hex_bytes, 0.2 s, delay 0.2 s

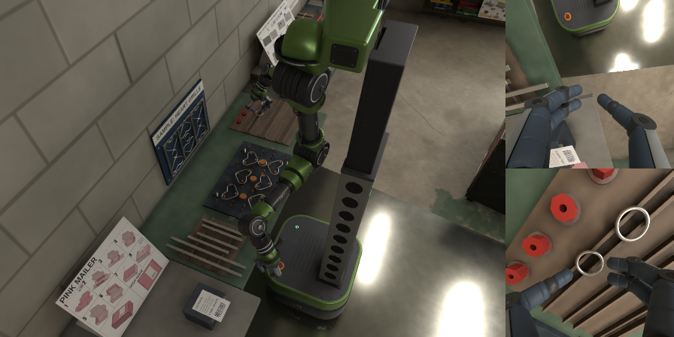R -16 1373 1568, 0 100 0, 91 0 42, 43, tips 0 -31 129, 12 30 131, -12 30 131. L 8 1291 609, 0 100 0, 71 0 -70, 22, tips 0 20 146, 12 -19 147, -12 -19 147. Base. Camera 2211, -3 76 65, 100 4 0

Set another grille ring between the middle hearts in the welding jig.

7F980284A800800800B1F8008367FF8007BF8018007C8801800800800800800800D40800800800800800800800800800800800800
